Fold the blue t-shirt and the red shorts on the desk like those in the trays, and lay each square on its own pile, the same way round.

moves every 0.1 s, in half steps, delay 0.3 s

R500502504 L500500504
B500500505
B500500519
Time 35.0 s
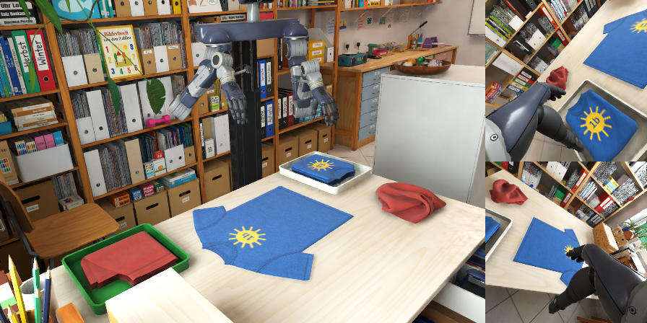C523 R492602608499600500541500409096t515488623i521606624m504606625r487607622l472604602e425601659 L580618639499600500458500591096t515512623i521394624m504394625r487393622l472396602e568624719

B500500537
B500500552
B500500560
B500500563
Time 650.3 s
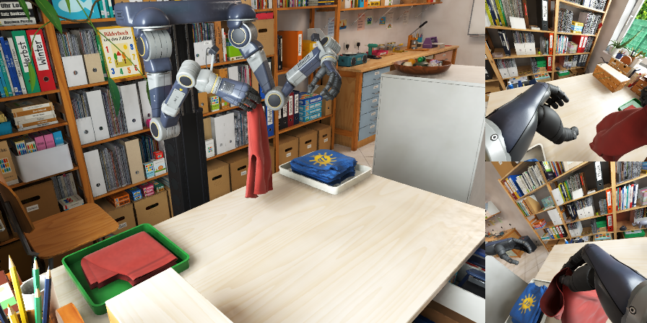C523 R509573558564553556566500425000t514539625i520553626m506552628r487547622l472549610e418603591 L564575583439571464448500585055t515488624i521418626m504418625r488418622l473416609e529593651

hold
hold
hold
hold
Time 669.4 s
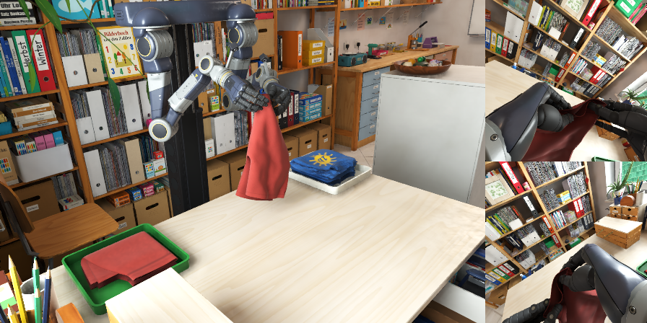C523 R515572547584553495494500400000t514540625i520553626m506553628r487548622l472549610e418603590 L522581561456538419412500548000t515462625i522448626m502453626r487453622l473451610e482601677

R498502505500498500500 L496504505500502500500
R498502505500496500500 L496502505
R497502504500492500500 L497500504501504497500
R496502505500490500500 L499498503503504496500
R496504505500488500500 L499498503505506497500
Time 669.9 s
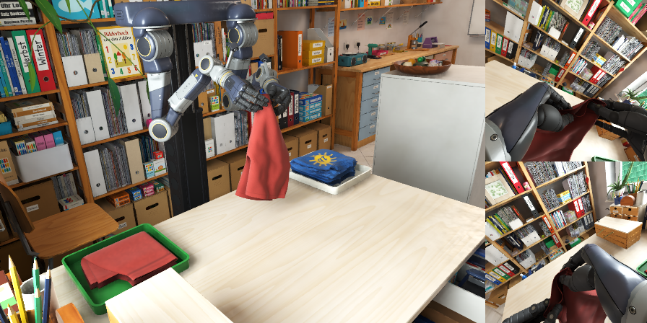C523 R515572547585553495494500400000t514540625i520553626m506553628r487548622l472549610e418603590 L522581561455538419412500548000t515462625i522448626m502453626r487453622l473451610e482601677

R496502505500486500500 L497496504507506496500
R496502505498484501500 L499496503507508496500
R497502504498484501500 L499496503505508497500
R497502504500484500500 L499496503504508495500
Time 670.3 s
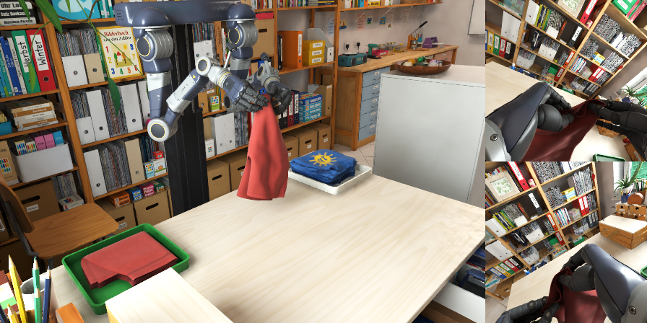C523 R515572547585553502502500400000t514540625i520553626m506553628r487548622l472549610e416603591 L522580561454541421414500551000t515462625i522448626m502453626r487453622l473451610e484602675

R496502505500484500500 L499494503504506495500
R496502505500484500500 L500494504506506494500
R496502505498484501500 L500496504507508496500
R496502505498484501500 L501496502505508497500
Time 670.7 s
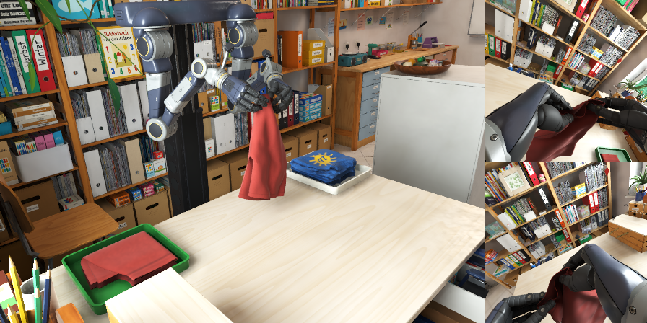C523 R515572548584554512514500401000t514540625i520553626m506553628r487548622l472549610e415603592 L523579561451545426417500555000t515462625i522448626m502453626r487453622l473451610e488603671

R497504504501484502500 L501496502504508495500
R497504504501484502500 L499496503506508494500
R496502505498484501500 L499496503506506494500
R496502505498484501500 L499496503506506494500
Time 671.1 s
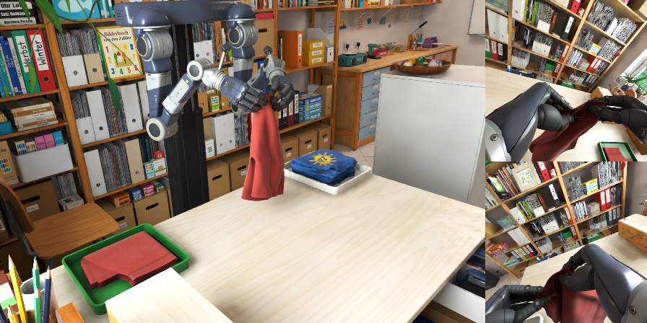C523 R514572548581554521525500403000t514540625i520553626m506553628r487548622l472549610e416603593 L523577561448550430420500560000t515462625i522448626m502453626r487453622l473451610e493603667

R496502505501484502500 L499496503504508495500
R497502504501484502500 L499494503504508495500
R496502502498484501500 L501494502506508494500
R496502502498484501500 L501496502506508494500
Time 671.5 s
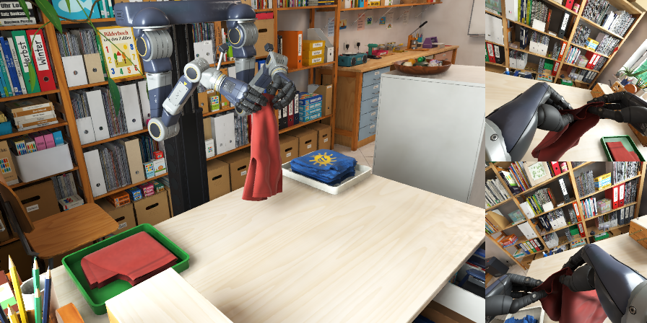C523 R514572548578555529535500407000t514540625i520553626m506553628r487548622l472549610e417603592 L524576561447554435422500563000t515462625i522448626m502453626r487453622l473451610e497603663

R496502505500484500500 L499496503504508495500
R496500505500484500500 L499494503504508495500
R495502503499484503500 L501494502506508494500
R496502502499484503500 L501496502506506494500
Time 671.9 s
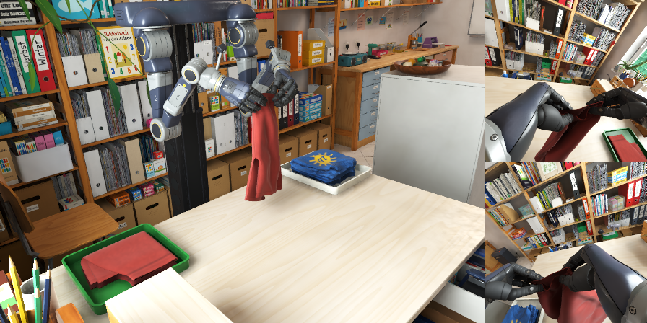C523 R513572549573556540548500412000t514540625i520553626m506552628r487548622l472549610e420603589 L525575561445559441427500568000t515462625i522448626m502453626r487453622l473451610e502603659

R496502502498484501500 L499496503504506495500
R497502504498486501500 L498496501504506495500
R496500505500488500500 L498496501503506496500
R496500505500492500500 L499498503503504496500
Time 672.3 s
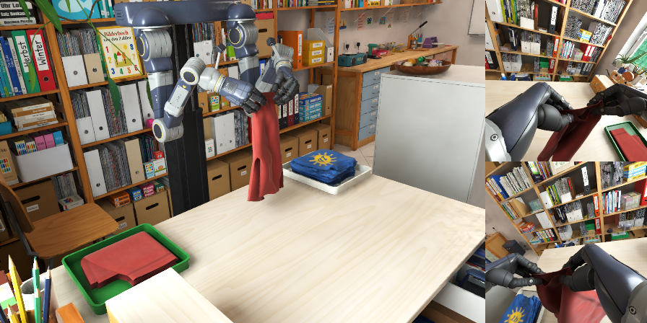C523 R513572549567557548558500419000t514540625i520553626m506552628r487548622l472549610e423603585 L526574562445564446430500572000t515462625i522448626m502453626r487453622l473451610e507602655

R496502502500494500500
R497502504 L497500504502502499500
L496502502500502500500
hold
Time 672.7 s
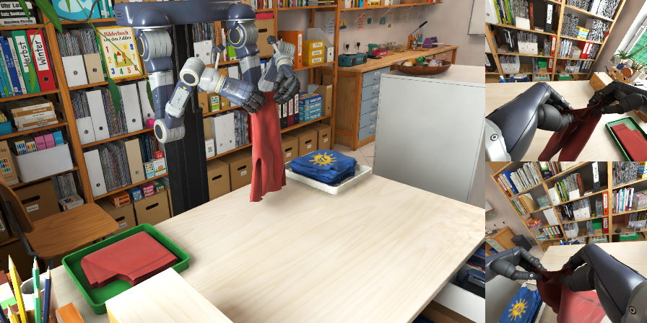C523 R512572549563557553565500424000t514540625i520552626m506552628r487548622l472549610e424602583 L526573561444566450433500574000t515462625i522448626m502453626r487453622l473451610e510601653

hold
hold
hold
R496502502 L497500504
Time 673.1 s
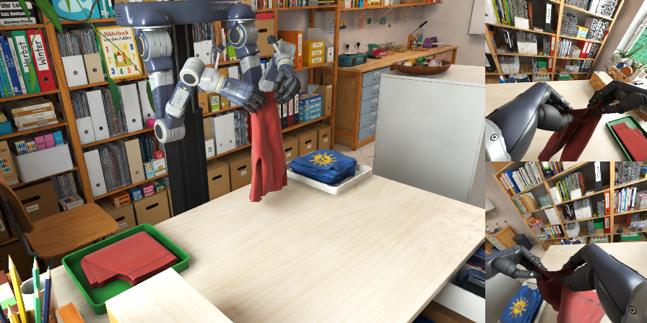C523 R512572549562557554566500425000t514540625i520552626m506552628r487548622l472549610e425602582 L526573561444567451434500575000t515462625i522448626m502453626r487453622l473451610e511601652

hold
hold
hold
hold
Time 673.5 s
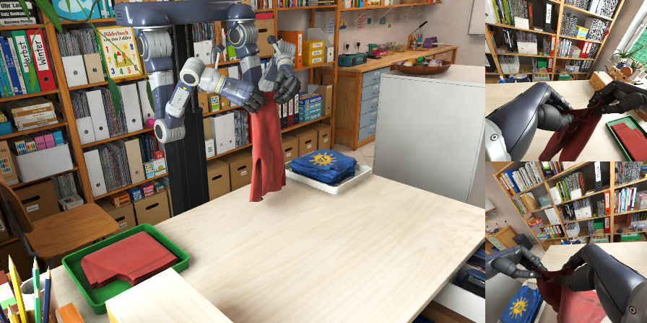C523 R512572549562557554566500425000t514540625i520552626m506552628r487548622l472549610e425602582 L526573561444567451434500575000t515462625i522448626m502453626r487453622l473451610e511601652

R496500502
hold
hold
hold
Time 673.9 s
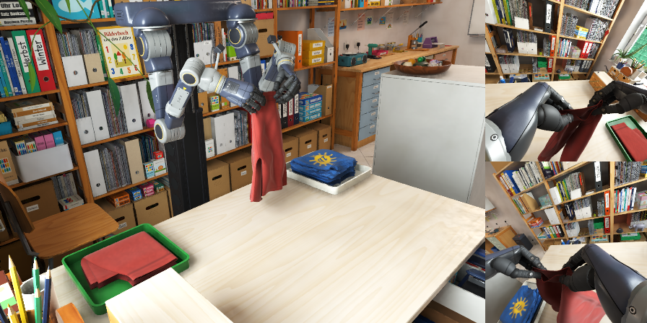C523 R512572549562557554566500425000t514540625i520552626m506552628r487548622l472549610e424602582 L526573562444567451434500575000t515462625i522448626m502453626r487453622l473451610e511601652

hold
hold
hold
hold
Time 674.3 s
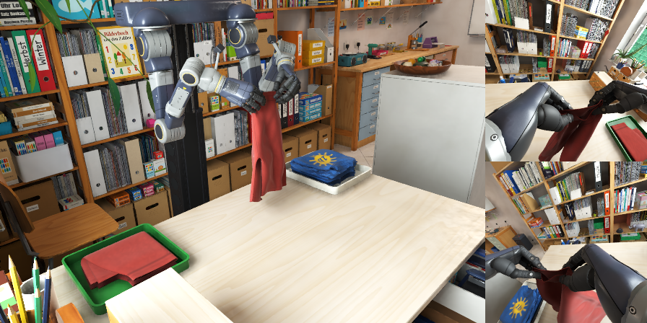C523 R512572549562557554566500425000t514540625i520552626m506552628r487548622l472549610e425602582 L526573562444567451434500575000t515462625i522448626m502453626r487453622l473451610e511601652

hold
hold
hold
hold
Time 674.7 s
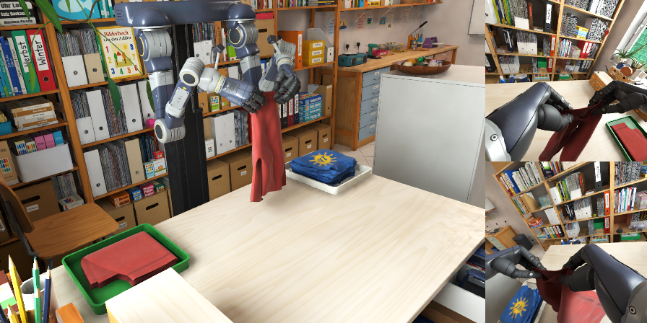C523 R512572549562557554566500425000t514540625i520552626m506552628r487548622l472549610e425602582 L526573562444567451434500575000t515462625i522448626m502453626r487453622l473451610e511601652

hold
hold
hold
hold
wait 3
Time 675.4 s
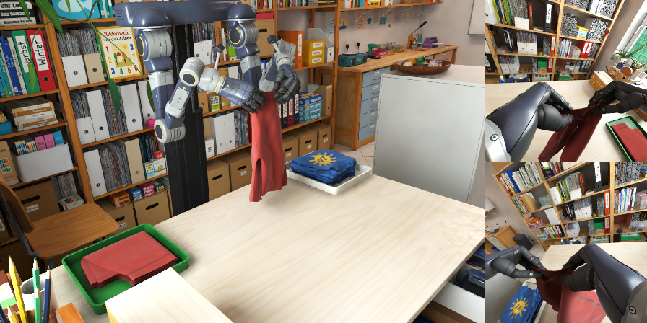C523 R512572549562557554566500425000t514540625i520552626m506552628r487548622l472549610e425602582 L526573562444567451434500575000t515462625i522448626m502453626r487453622l473451610e511601652

hold
hold
hold
hold
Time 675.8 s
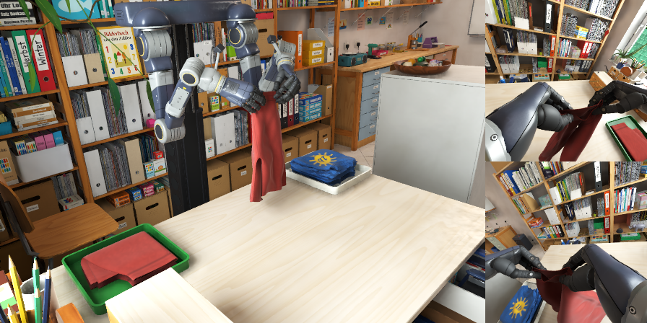C523 R512572549562557554566500425000t514540625i520552626m506552628r487548622l472549610e425602582 L526573562444567451434500575000t515462625i522448626m502453626r487453622l473451610e511601652

R495502507 L495500507
R493502513 L493500513
R492502518 L492502518
R489500522 L489502522
R486502525 L486502525
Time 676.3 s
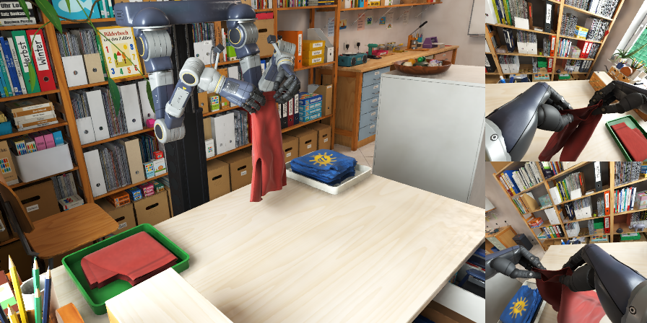C523 R512572550562557554566500425000t514540625i520552626m506552628r487548622l472549610e424602583 L526572562444567451434500575000t515462625i522448626m502453626r487453622l473451610e511601652

R486502528 L486502528
R484502529 L485502531
R483504532 L483502532
R482504535 L482504535
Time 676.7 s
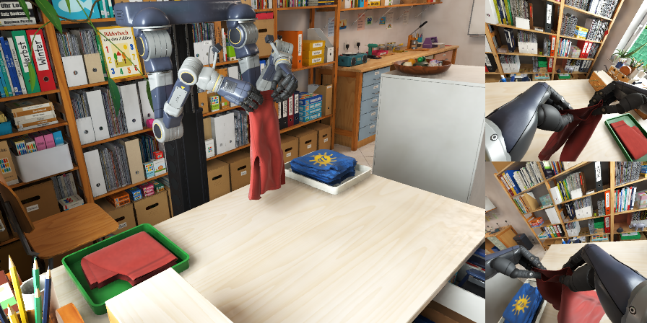C523 R510572554562557554566500425000t514540625i520552626m506552628r487548622l472549610e422603586 L524572566444567451434500575000t515462625i522448626m502453626r487453622l473451610e508601655

R479504536 L480506535
R478506535 L478506535
R477508533 L475506534
R474514532501498502500 L474512532503502501500
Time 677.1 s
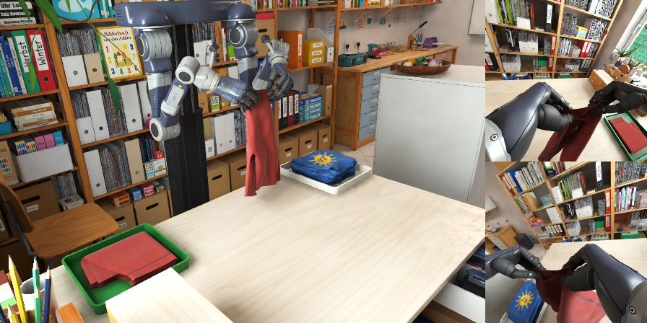C523 R507572560562557554566500425000t514540625i520552626m506552628r487548622l472549610e418603591 L521573573444567451434500575000t515462625i522448626m502453626r487453622l473451610e504603659

R473520530502500504500 L475518529504502503500
R476528527505500504500 L476528527505500504500
R481536524506500506500 L480536522505500504500
R490538510506500506500 L490538510505500504500
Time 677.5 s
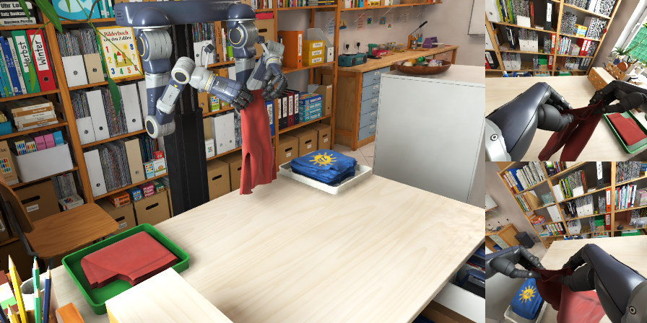C523 R502574567561557555566501425000t514540625i520552626m506552628r487548622l472549610e412603598 L516574580444567452434499575000t515462625i522448626m502453626r487453622l473451610e497603664

R501536497505498504500 L501536497505500504500
R509534484505500504500 L511534483505500504500
R514532475504500503500 L515532474506500503500
R518532470504500503500 L518530470504500503500
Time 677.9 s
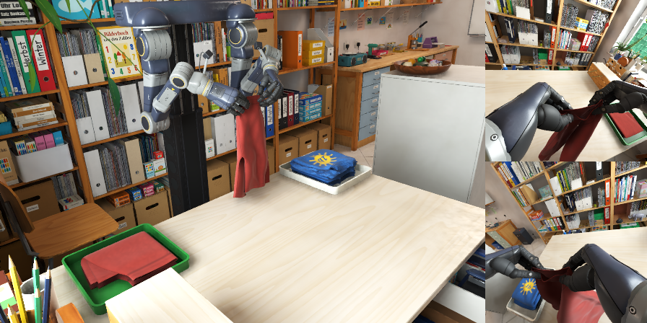C523 R499580570559558557566506425000t514540625i520552626m506552628r487548622l472549610e406601606 L513581583442567454434494575000t515462625i522448626m502453626r487453622l473451610e488603670

R518532470504500503500 L516530471504500503500
R515530474504500503500 L515532474504500503500
R514530475505502504500 L515532476504500503500
R513532477 L514532479504500503500
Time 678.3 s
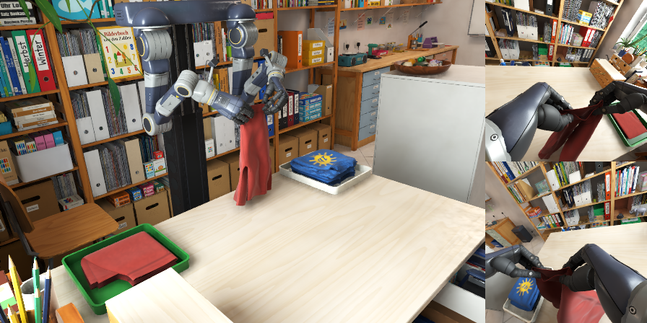C523 R503587564557557559566510426000t514540625i520552626m506552628r487548622l472549610e409602604 L517587577440567456434489575000t515462625i522448626m502453626r487453622l473451610e490603668

R513534477502500504500 L514530479504500503500
R513534477504500503500 L513532477504500503500
R513532477504500503500 L513532477502500504500
R512532480502500504500 L514532479502500504500
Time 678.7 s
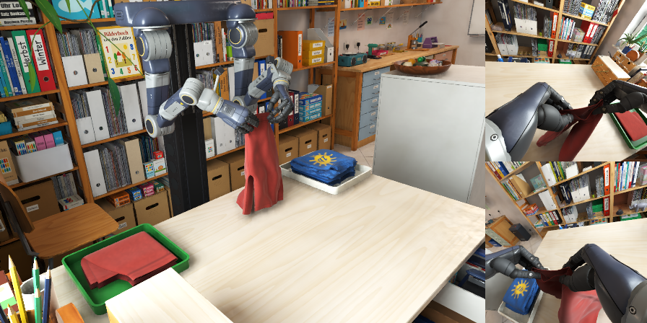C523 R507594558556557560565514426000t514540625i520552626m506552628r487548622l472549610e412603600 L521594571438567459435486574000t515462625i522448626m502453626r487453622l473451610e494603666

R512532480502500504500 L514532479504498503500
R514532479504500503500 L514532479504498503500
R513532477505502504500 L512532480504500503500
R513532477 L514532479504500503500
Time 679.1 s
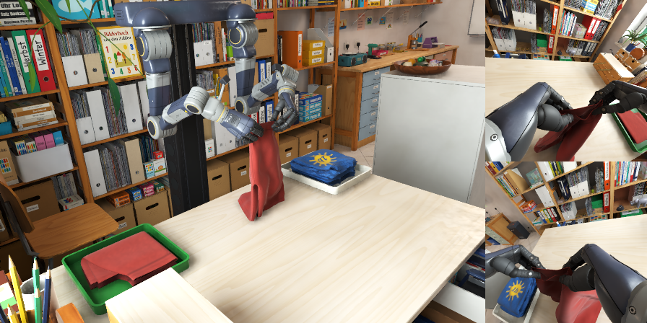C523 R510600553554557562565517426000t514540625i520552626m506552628r487548622l472549610e415603596 L525600565436566460435482574000t515462625i522448626m502453626r487453622l473451610e497603664

R513532477504500503500 L514534479504500503500
R512532480504500503500 L514532479504500503500
R512532480502500504500 L511532478504500503500
R514532479502500504500 L511532478504500503500e549490469
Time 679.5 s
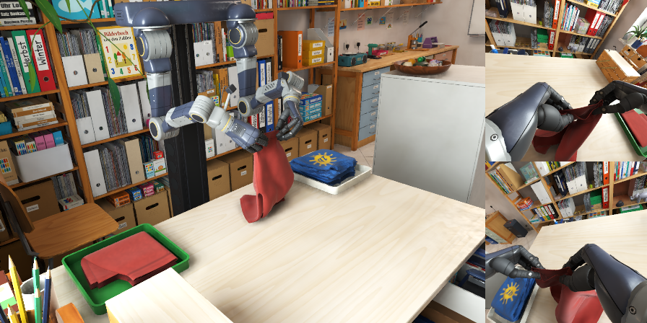C523 R514607547553556563564521427000t514540625i520552626m506552628r487548622l472549610e417603592 L528607560435565462436478573000t515462625i522448626m502453626r487453622l473451610e500603661

R513532477505500504500 L512532480
R513532477 L516532480504498503500
R514530479504500503500 L514532479
R512532480504502503500 L512532480504500503500
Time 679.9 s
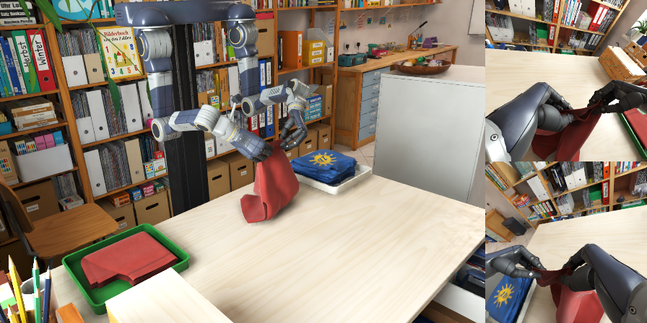C523 R517614542552556565564525427000t514540625i520552626m506552628r487548622l472549610e420603588 L531614555433565464436475573000t515462625i522449626m502453626r487453622l473451610e505602658

R511532478502502504500 L512532480504500503500
R512532480502500504500 L512532480504500503500
R514530479504500503500 L512532480504500503500
R511532478504500503500 L512532480504500503500
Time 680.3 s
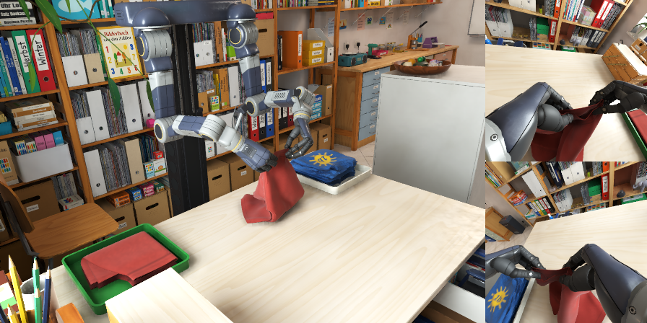C523 R521621537551555566563528428000t514540625i520552626m506552628r487548622l472549610e424603584 L535621549432564466437471572000t515462625i522449626m502453626r487453622l473451610e509601655

R511532478503500505500 L512530480502500504500
R512530480502500504500 L512530480502500504500
R513528482502500504500 L510530481504500503500
R509528484504502503500 L509528484
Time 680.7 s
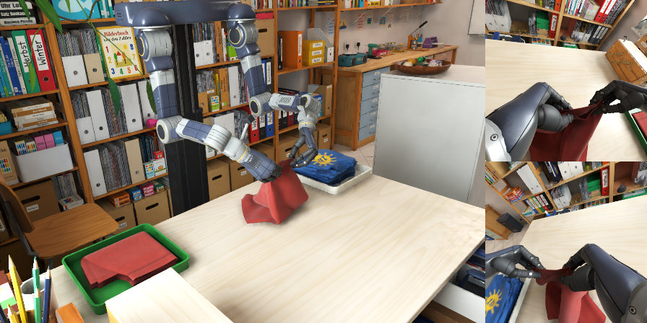C523 R524627531549554568563532429000t514540625i520552626m506552628r487548622l472549610e427601579 L538628544430564467438468571000t515462625i522449626m502453626r487453622l473451610e513600650

R508524485 L509524486503500501500
R506522486501500502500 L507522487
R505518488502500504500 L506518490503500501500
R504516491 L503516494
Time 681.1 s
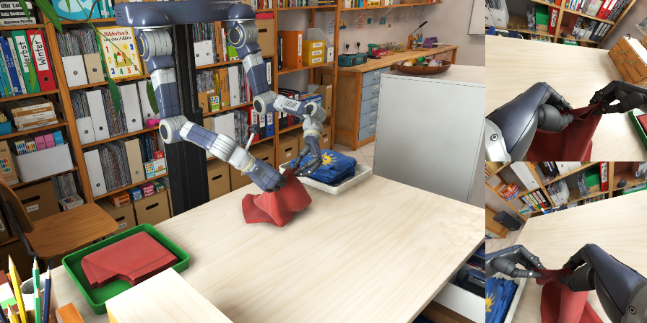C523 R527634527548554569562535430000t514540625i520552626m506552628r487548622l472549610e431600574 L541634539429563469439465571000t515462625i522449626m502453626r487453622l473451610e517597646

R503514494501500502500 L502514495501500502500
R503510496 L501510497
R501506497 L500506500
R498504501 L499504503
